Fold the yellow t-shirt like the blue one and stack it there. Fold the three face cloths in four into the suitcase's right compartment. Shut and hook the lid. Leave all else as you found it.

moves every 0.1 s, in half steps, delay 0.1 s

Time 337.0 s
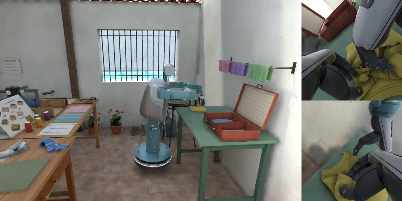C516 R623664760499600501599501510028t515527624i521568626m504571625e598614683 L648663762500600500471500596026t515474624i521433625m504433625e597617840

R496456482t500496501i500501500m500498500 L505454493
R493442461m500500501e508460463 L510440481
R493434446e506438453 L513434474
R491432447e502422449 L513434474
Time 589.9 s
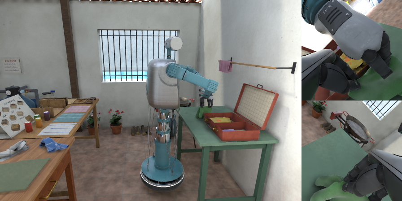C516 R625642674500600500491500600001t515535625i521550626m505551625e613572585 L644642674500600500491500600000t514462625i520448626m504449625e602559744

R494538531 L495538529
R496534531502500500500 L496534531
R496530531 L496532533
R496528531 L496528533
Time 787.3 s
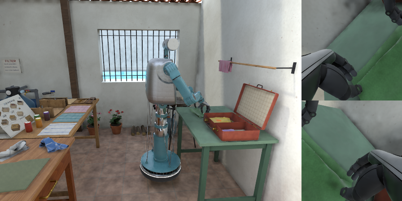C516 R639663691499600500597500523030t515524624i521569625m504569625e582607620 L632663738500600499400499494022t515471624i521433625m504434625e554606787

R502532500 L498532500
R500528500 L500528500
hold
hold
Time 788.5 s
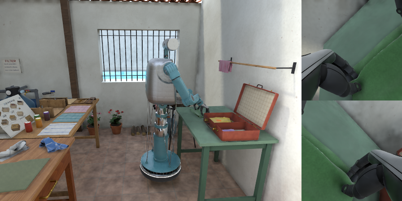C516 R638669691500600500599500516016t515532625i521562626m504563625e579609623 L630669738500600499401499485008t515466625i521443626m504442626e552609783

R492502499t500506499i500492499m500495500 Lt500493499i500509498m500506499
R496502499t501507499i500495499m500495500 L496502500t500497499i500508498m500507499
Rt501502500i500497499m500495500 Li499504499
Rm500495500 L498502500i499503499m500507499
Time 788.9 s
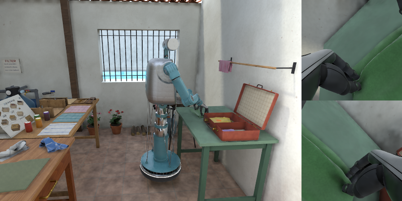C516 R637669691500600500599500516011t514533625i522559627m504558625e578610622 L630669738500600499401500485003t515465626i522447627m504446626e551609783

Rt501502499m500494500 Lt501488497i499507497m500503498
Rm500494499 Lt502478493i499514495m501505496
Rm500493499 Lt503468487i498519491m501508494
Rt501505499i499497499m500498499 Lt503467486i497520491m501509495
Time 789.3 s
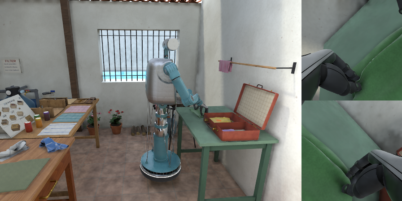C516 R637669691500600500599500516010t514531625i522559626m504553626e578610622 L629669738500600499401500485001t515465626i522449626m504449625e551609783

Rt502515496i499491497m500496497
Rt503525491i499485494m501493495
Rt504531488i498481492m501490495 Li497521490
Rt505529488
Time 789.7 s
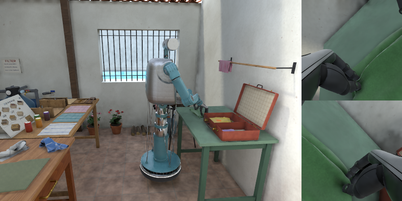C516 R637669691500600500599500516005t513534624i522556625m504551625e578610622 L629669738500600499401500485000t515464625i521449626m504450625e551609783

R500498500 L500498500
R500488500 L500490500502500500500
R502482498501500496500i502486494m500489494 L500482500503500494500
R502480500502500482500e494500487 L502480500506500481500e487500508
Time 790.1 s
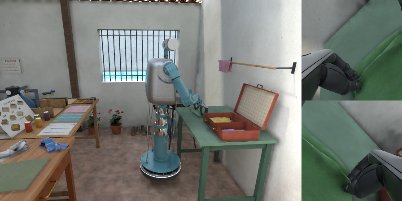C516 R636668691500600500599500516003t512534624i518552624m505552626e578610622 L629668738500600500401500485000t516464625i522449626m504450625e551609783

R502480500505500471500t506529488 L502480500507500471500e477502507
R502480500506500467500 L502482500506500467500e470506504
R500486500505500473500 L500486500505500473500
R500494500502500486500 L500492500502500486500
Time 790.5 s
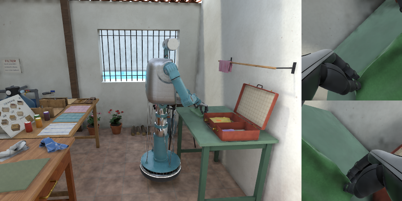C516 R638663691518598503597482515002t513535624i521552624m505553626e575611619 L630664738518598503403518485000t516463625i522448626m504450625e547610785

Ri499485493m500488494
L502500500
Rt505529488
Ri494488494
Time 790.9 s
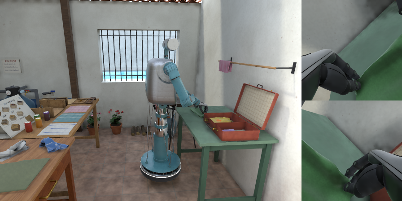C516 R638663691524597504596476515001t512536624i526550624m503553626e574611618 L631663738524597504404524485000t516463625i522448626m504450625e545610785

Ri493490495
Ri495488494
Ri498486494
Rm502487493
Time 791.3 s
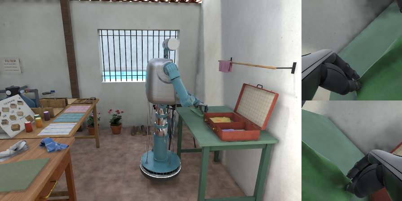C516 R638663691524597504596476515001t510537624i521551624m503553627e574611618 L631663738524597504404524485000t516463625i522448626m504450625e545610785

hold
hold
Rt509529488
R506500499501500496500i502485493 L504500501501500496500
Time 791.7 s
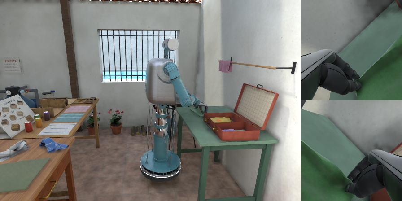C516 R638663691524597504596476515001t509536624i517551624m501553627e574611618 L631663738524597504404524485000t516463625i523448626m504450625e545611785

R516502502503500490500 L515502504503500488500
R523502503504500483500 L521504505502500484500
R523502503504500481500i494488494m504487494 L523504505502500482500
R521502504502500484500i493490495 L523502503502500484500
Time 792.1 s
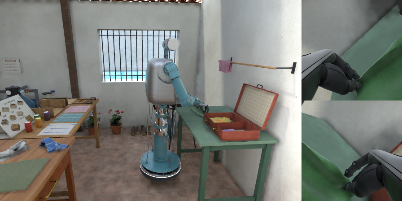C516 R642663691532595505593468515000t512537624i526549624m501552626e573612619 L634663738532595505407532485000t516463625i523448626m504450625e545611784

R520504502503500488500i495488494 L519504504503500488500
R518504502503500490500i498486493 L519504504503500490500
R518504502501500492500 L516504502501500492500
R518504502501500492500i495487494 L516504502501500492500
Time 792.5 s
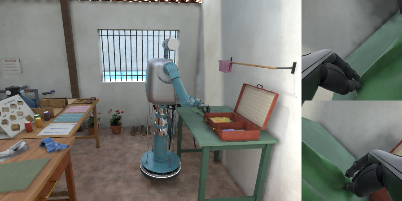C516 R646664692540591507590459514000t512537624i526549624m503553627e573612621 L639664739540591507410541486000t516463625i523448626m504450625e545612781

R518504502501500492500t506528488i493490495 L518504502501500492500
R514508500501500494500i494489494 L514508502501500494500
R508514499i496486493 L508514501
R498518498 L498518500
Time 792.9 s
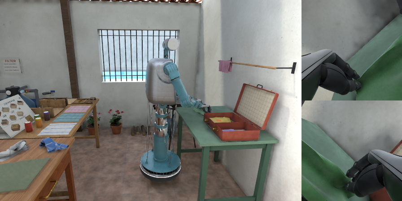C516 R650665692544589507588455514000t511538624i523550624m503553627e573612623 L642665739544589507412545486000t516462625i523448626m504450625e546613779

R488516497 L488516499
R479512496 L480512500
R477510497m502486492 L478508499
R481508496 L482508498
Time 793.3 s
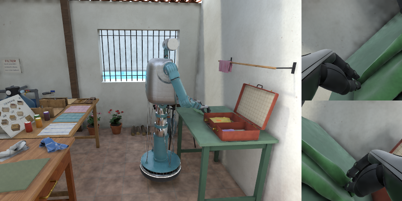C516 R647668692545589507588455514000t511538624i522551624m503553627e572613623 L639668739545589507412545486000t516462625i523447626m504450625e544613778

hold
Rm504486493 L496502500
hold
hold
R506498499497500512500e518492498 L504498503497500512500e518492512
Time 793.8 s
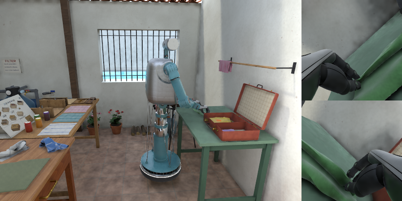C516 R645668692545589507588455514000t511538624i522551624m501552627e570614622 L638668738545589507412545486000t516462625i523447626m504450625e542614779

R512494499495500525500 L511494505497500525500
R514490500493500529500 L513492504495500529500
R514490500494500531500t507528488 L512492503494500531500
R512496501494500531500 L510494503494500531500
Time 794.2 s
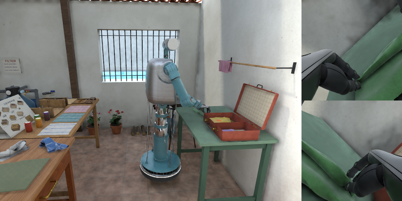C516 R646667692532595505593467515000t511538624i522551624m501552627e575612622 L639667739532595505407533485000t516462625i523448626m504450625e547612781

R514500500494500531500 L513500504496500531500
R514502500494500531500 L513504504496500531500
R514502500494500531500 L513504504496500531500
R512504501496500531500 L513504504496500531500
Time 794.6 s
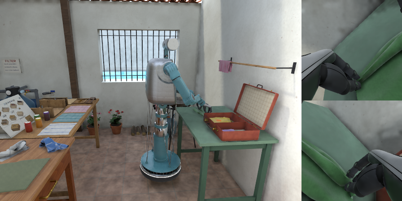C516 R648667692511599501598489515000t511537624i522551624m501552627e582608625 L640667739511599502402511484000t516463625i523448626m504450625e555609781

R512504501495500529500 L512502503495500529500
R508504499496500519500 L508502501496500519500
hold
hold
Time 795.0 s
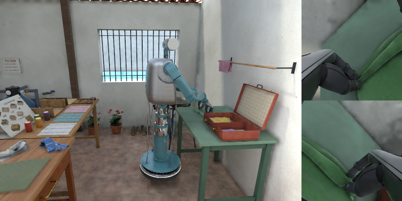C516 R649668692492600499598508515000t511537624i522551624m501551627e587604630 L641668739492600499402492484000t516463625i523448626m504450625e563606779

hold
R504502500t507528488 L504500501t503470487i496521490
R506502499t506517493i498495497m503496496 L506500503t501482492i498510495m500499498
R508502499t505495499i499514501m502513499 L508500503t500504498i499488501m500486500
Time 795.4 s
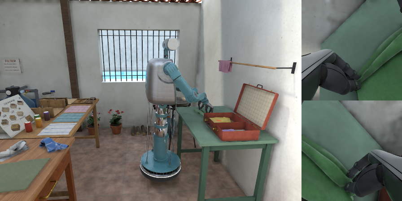C516 R649668692492600499598508515000t511537624i522551624m501551627e587604630 L642668739492600499402492484000t516463625i523448626m504450625e563606779

R508502499t504479501i500524501m500526500 L508500503t499521499i499475499m500474501
R508500503t502475501i500520501m501521500 L508500501t499525500i499474499m500478501
R507498505t500481501i500517500m502514499 L508498499i499482498m500485500
R506498503t500493500i500508500m502507499 L508498499t500508500i499494499m500493500
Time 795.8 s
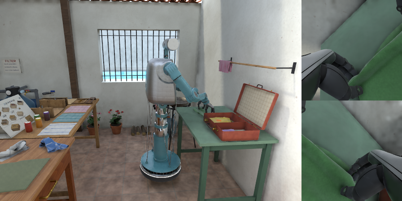C516 R651668692491600498598509515036t515521625i521572626m502573626e588604631 L643668740492600499402492484037t515479624i522427626m504428625e564606779

R506500501 L506500499t500501500i500499500
R506500501m500501500 L506500501
R506498501 L506500501
R506498501 L508498501
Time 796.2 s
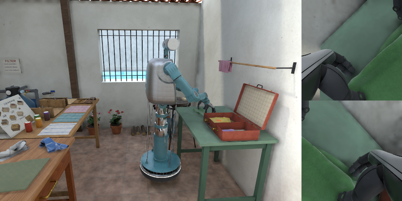C516 R652668692491600499598509515051t515514625i521580626m504580625e589603632 L644668740492600499402492484050t515486624i521420625m504421625e565606778

R506500501 L508500501
R508500501 L506500501
R506498503 L504500501
R504498501
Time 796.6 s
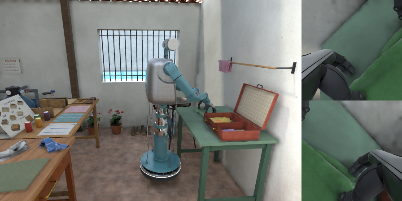C516 R654668692491600498598509515050t515514625i521580626m504579625e589602633 L646668740492600499402492484050t515486624i521420625m504421625e566605778

L502500500
hold
hold
R498484500501500496500e504498485 L498482500500500496500e499494512
R498468500501500492500 L498466500501500492500
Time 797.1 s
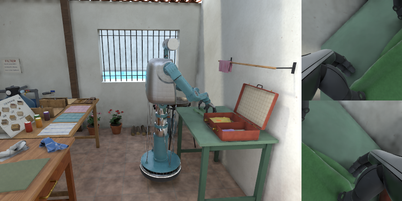C516 R654668693492600499598509515050t515514625i521580626m504579625e590602633 L647668740492600499402492484050t515486624i521420625m504421625e566605777

R498458500503500488500 L498458500503500490500
R496462499503498490500 L498462500503504490500
R492470497501488494500 L500470500501514492500
R488480497500480498500 L500480498500526496500
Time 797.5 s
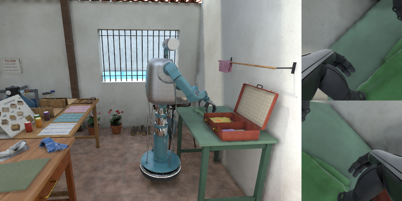C516 R654660693499600500599501516050t515514625i521580626m504579625e589602628 L646660740499600500401499485050t515486624i521420625m504421625e565604781

R484486498500476500500 L502486498500532500500
R484486498500474500500 L502486498500534502500
R483486496500474500500 L502484498500532500500
R483486496500474500500 L500484498498532500500
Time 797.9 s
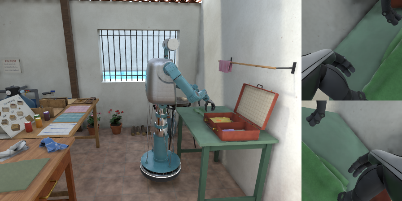C516 R651656692500600500595500532050t515514625i521580626m504579625e590601622 L647656740500600500400500506050t515486624i521420625m504421625e565601787

R481486496500474502500 L500486498498534500500
R483486496500474502500 L502486500500534500500
R483488496500474500500 L502486498500532500500
R483486496500474500500 L502486498498532500500
